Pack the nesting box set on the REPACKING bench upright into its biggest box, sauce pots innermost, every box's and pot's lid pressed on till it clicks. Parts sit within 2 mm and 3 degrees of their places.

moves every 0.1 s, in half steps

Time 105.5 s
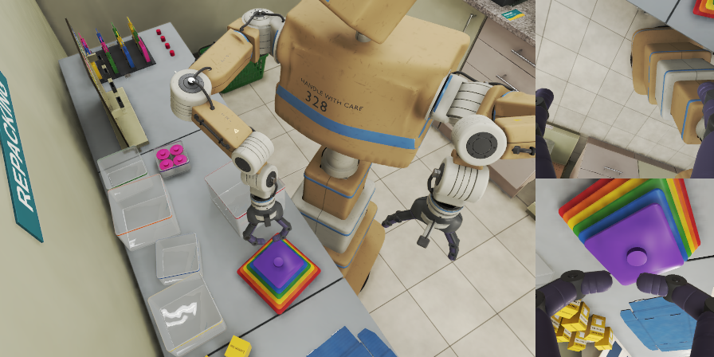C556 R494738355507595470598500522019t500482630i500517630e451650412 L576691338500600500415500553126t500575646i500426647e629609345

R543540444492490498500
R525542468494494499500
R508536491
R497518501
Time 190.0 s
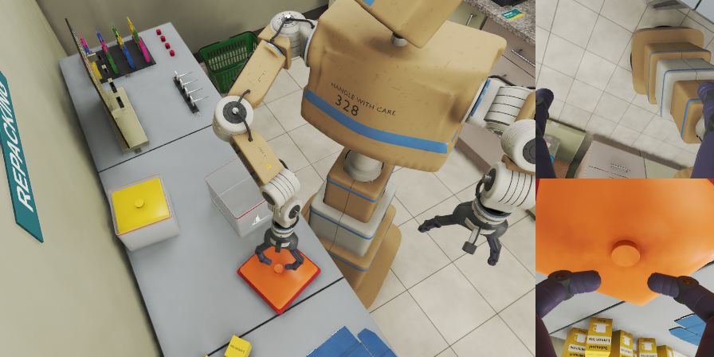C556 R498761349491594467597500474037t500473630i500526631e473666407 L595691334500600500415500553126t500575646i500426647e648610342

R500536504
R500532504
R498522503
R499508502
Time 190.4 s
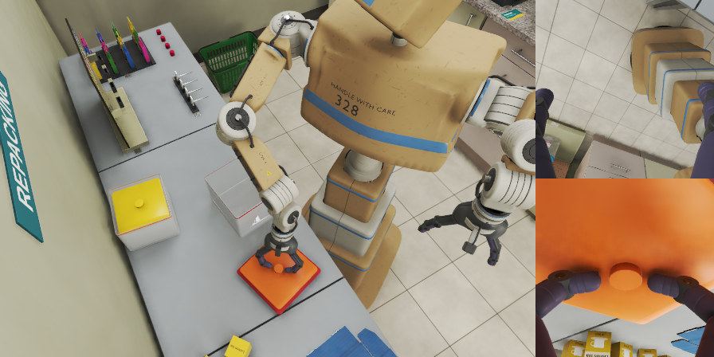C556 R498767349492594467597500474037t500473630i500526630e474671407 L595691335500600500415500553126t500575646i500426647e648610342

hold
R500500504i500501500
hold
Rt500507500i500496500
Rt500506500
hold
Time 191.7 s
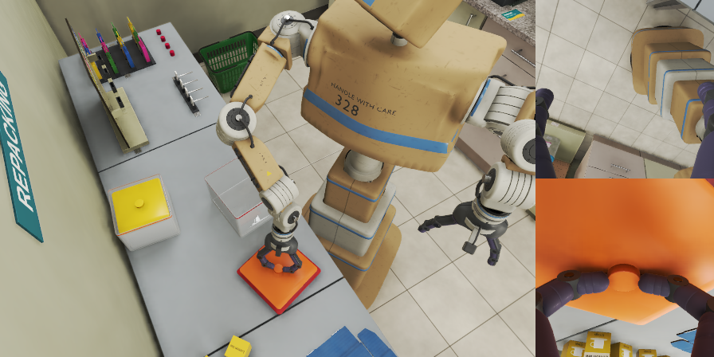C556 R498768349492594467597500474022t500480629i500518629e474672408 L595691334500600500415500553126t500575646i500426647e648610342

R498496503t500519488i500472480
R498480503t500516491i500475484
R499460502
R501434503t500513493i500480489e490456497
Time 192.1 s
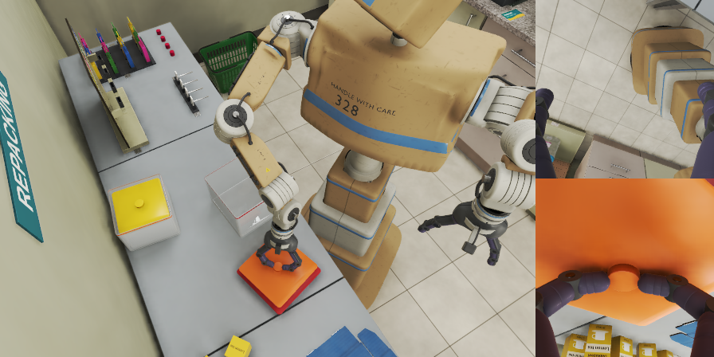C556 R498762349491594467597500474021t500480630i500518630e473669408 L595691334500600500415500553126t500575646i500426647e648610342

R501408503t500510494i500485492e489436496
R498394503t500512493i500482490
R494392506t500514491i500478487
R477396512500502500500t500517490i500475484
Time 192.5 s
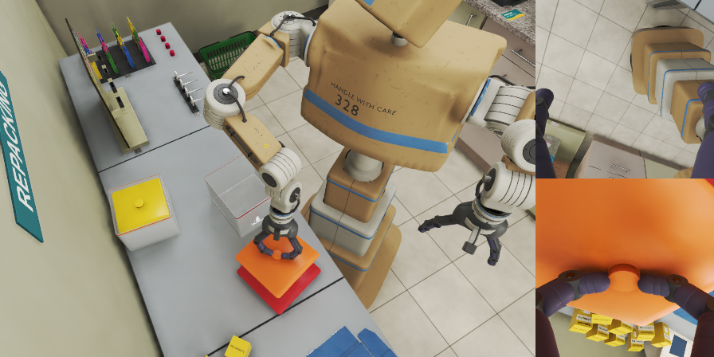C556 R497740349491594466597500474021t500480630i500518630e469655408 L595691334500600500415500553126t500575646i500426647e648609342

R456408521500506500500t500519488i500472481
R431432532503508499500t500521486i500470478
R413460540503510499500t500522485i500469476e443472552
R404484544500510500500t500524484i500466475e441486559
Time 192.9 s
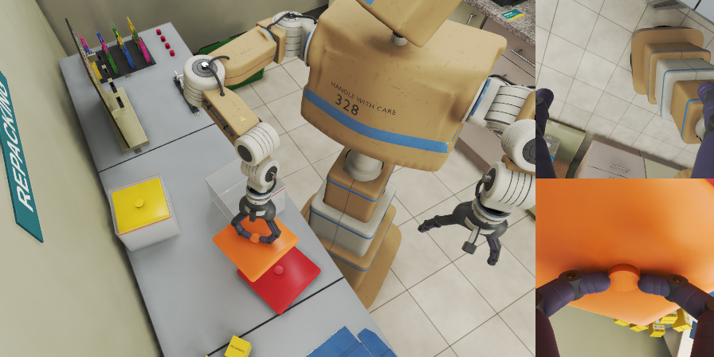C556 R481728356490594467595499468021t500480630i500518630e459645417 L595691335500600500415500553126t500575646i500426647e648609342

R401496545500512500500e444498562
R398500545500512500500e451500562
R398500545502512501500t500521486i500469478e455504562
R400498546502512501500t500518488i500473482e461508561
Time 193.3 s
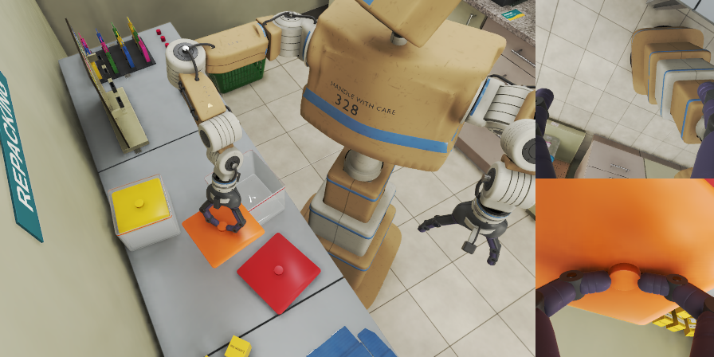C556 R459728366487594469592500460021t500481630i500518631e447645432 L595691335500600500415500553126t500575646i500426647e649609342

R401500545500512500500t500514491i500478487e466502564
R401500545500510500500t500512493i500482490
R402498543499510502500
R402498543499512502500
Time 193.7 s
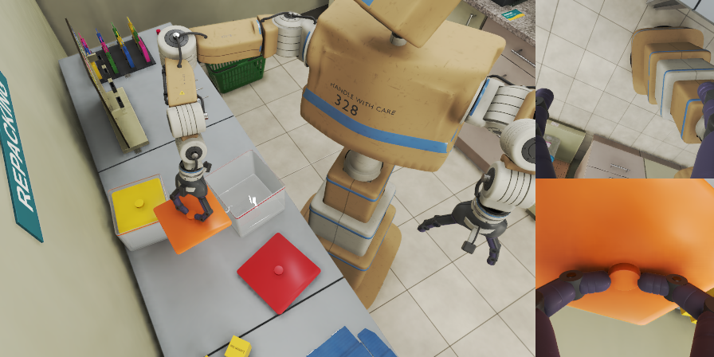C556 R436729375484594469588499452021t500480630i500518631e440646446 L595691335500600500415500552126t500575646i500426647e649610342

R401500545502512501500
R404500544502512501500t500513492i500480488
R401500545499512502500t500512493i500482489
R401498545499512502500
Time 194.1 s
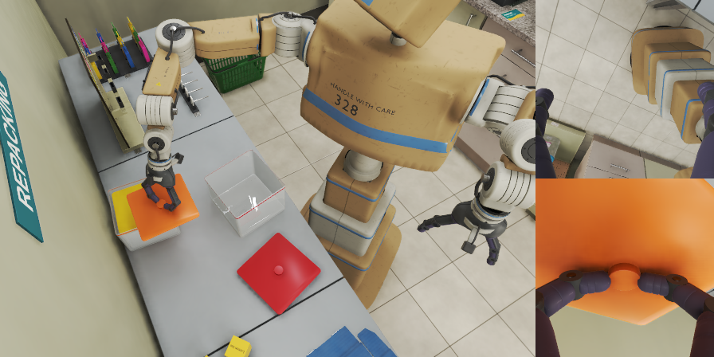C556 R414729385482594471583499445021t500480630i500518631e437648455 L595691335500600500415500553126t500575646i500426647e648610342

R404498544500512500500t500513492i500480488e498500512
R411498539499512502500e500498500
R423500534501510503500
R449512524501506503500t500516490i500477485
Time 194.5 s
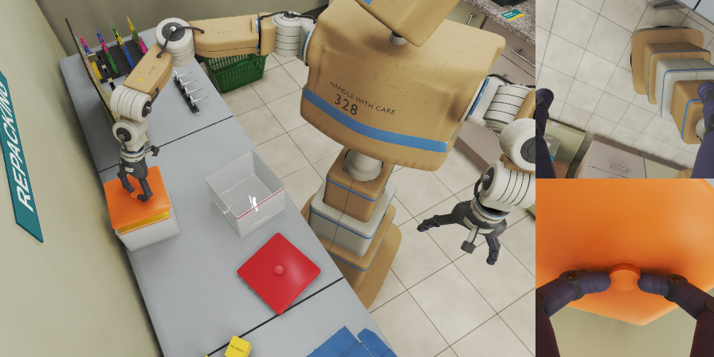C556 R395730393480594473579499439021t500480630i500518631e437648457 L595691335500600500415500553126t500575646i500426647e648609342

R477520512t500515491i500477486
R494514503499502502500t500513493i500480489
Rt500512493i500482489
hold
hold
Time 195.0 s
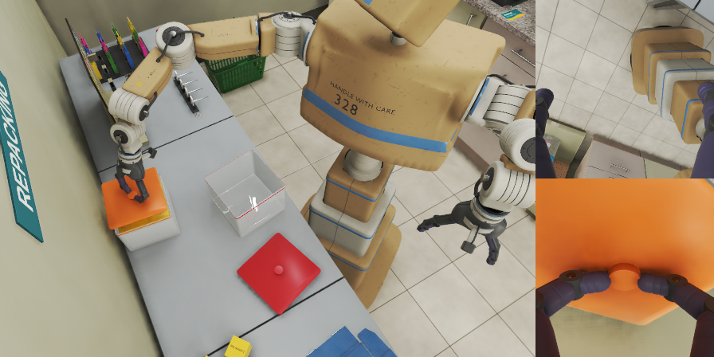C556 R393733393479594473578500438021t500480630i500518631e437650456 L595691335500600500415500553126t500575646i500426647e648609342

hold
R503496502
R505502503
R509516500503500499500
R509524500
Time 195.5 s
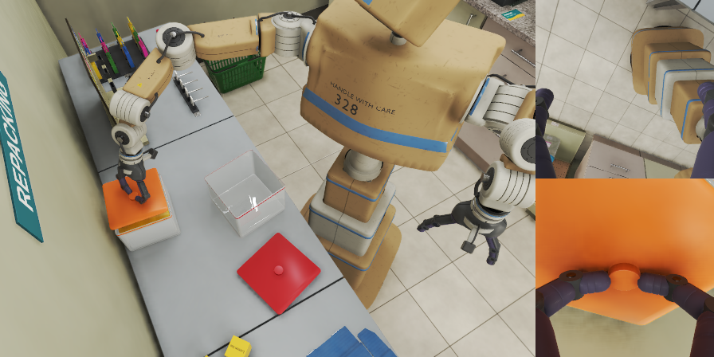C556 R393735394479594474578500438021t500480630i500518631e437651455 L595691335500600500415500553126t500575646i500426647e648609342

R506524501
R505522503500502500500
R503518502
R502514501500500500500
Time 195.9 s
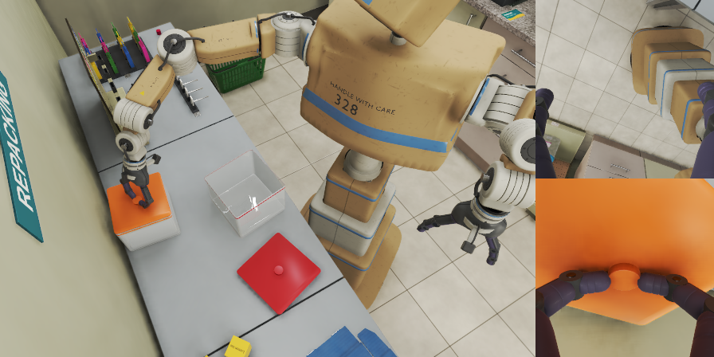C556 R394741393479594474578500437021t500480630i500518631e437654454 L595691335500600500415500553126t500575646i500426647e648609342

R503512499
R503516499t500513493i500480489
R503520499t500516492i500477487
R503522499t500518491i500474484
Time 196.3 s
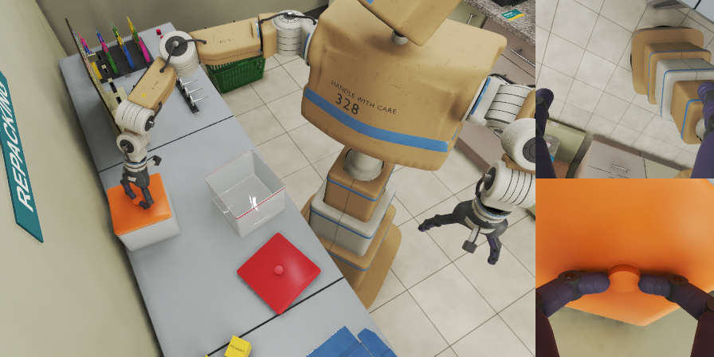C556 R393742393479594474578500437022t500480629i500518629e437655453 L596691335500600500415500553126t500575646i500426647e648609342

R502522501t500520489i500471481
Rt500522488i500468479
Rt500524486i500466476
hold
R502522501
R502524501
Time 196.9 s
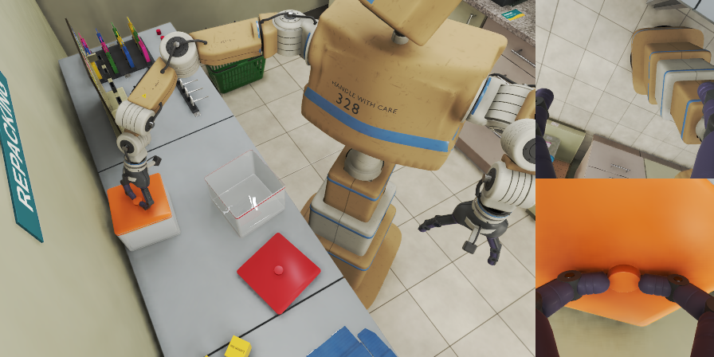C556 R393742393479594474578500437022t500480628i500519629e438656453 L596691335500600500415500553126t500575646i500426647e648609342

hold
R502524501
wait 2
R502510501
R503496502
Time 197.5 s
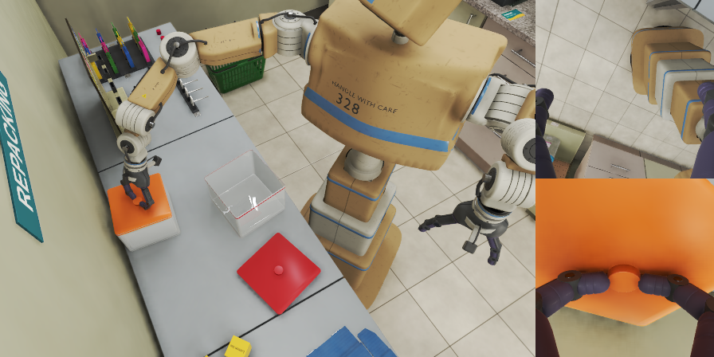C556 R394742393479594474578500437022t500480629i500518629e438656453 L595691335500600500415500553126t500575646i500426647e648609342

R506476501
R512454500500496500500i500466474
R529430494498484499500t500524482i500466471
R551420488498472499500
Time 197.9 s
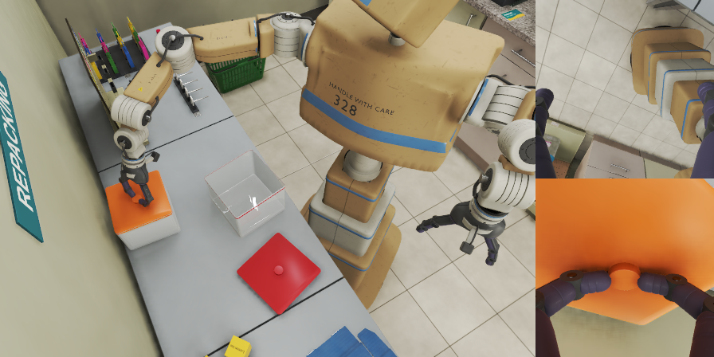C556 R396735392481595473581500441021t500481631i500518631e437651456 L594691335500600500415500552126t500575646i500426647e649609342

R564416481499466502500
R566418478500464500500
R564424477500462500500e507456492
R565426475500460500500
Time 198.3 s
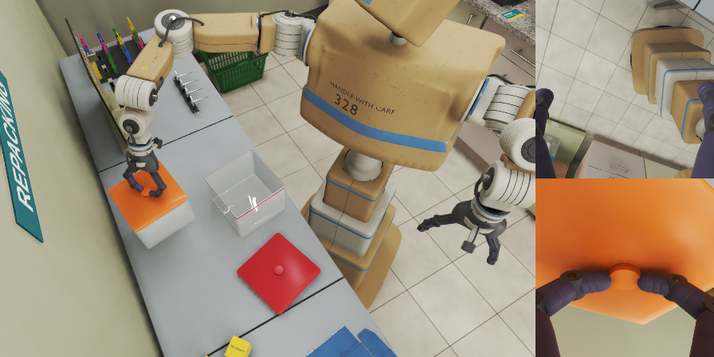C556 R409719388488594469594500465021t500481631i500518631e437643459 L595691335500600500415500552126t500575646i500426647e649609342

R567424479500462500500
R568424477500462500500
R566428478500462500500
R564432481501462498500
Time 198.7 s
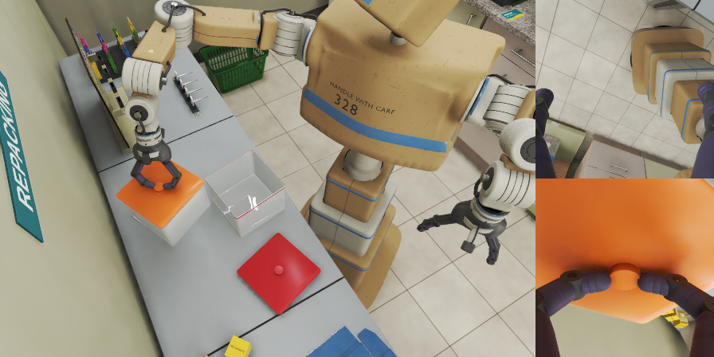C556 R423704383497594467600501493021t500481631i500518631e439635458 L595691335500600500415500553126t500575646i500426647e648609342

R563438487501462498500
R563444494500462500500e516460488
R563452503500462500500e515460497
R559460510498462499500
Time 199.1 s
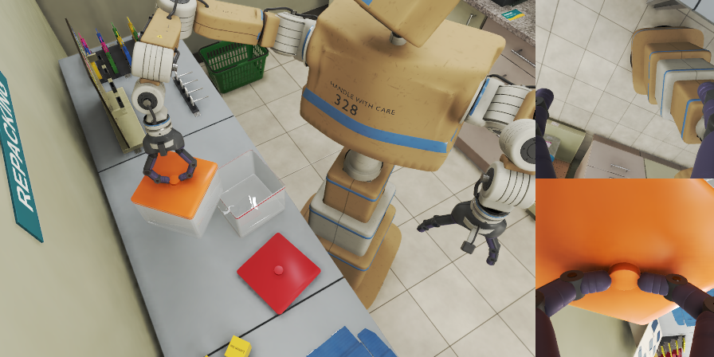C556 R437694381507594468598500522021t500481631i500518631e442627457 L595691335500600500415500553126t500575646i500426647e648609342

R556470518498462499500
R554478526500462500500e505484512
R552486534501464498500e506482517
R552490541501464498500e502490522
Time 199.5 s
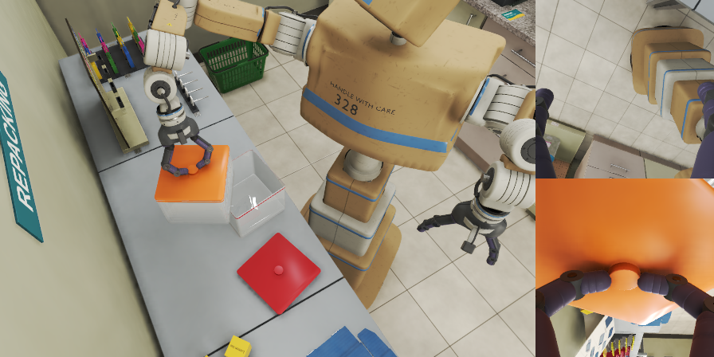C556 R448690386516594470587500549021t500481631i500518631e442624462 L595691335500600500415500552126t500575646i500426647e648609342

R552494546500464500500e499498522
R552498546500464500500e497502521
R552500546501462498500e497504517
R549498544501462498500e498502515
